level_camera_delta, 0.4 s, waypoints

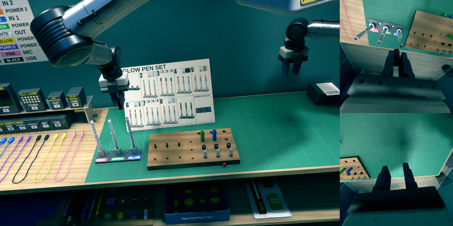R 448 521 1004, 0 100 0, 100 0 9, 32. L -238 501 848, 0 100 0, 100 0 0, 15. Base. Camera 770, -5 56 83, 100 9 0

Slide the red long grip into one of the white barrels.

R500500500 L385518493500500500494 B500500500
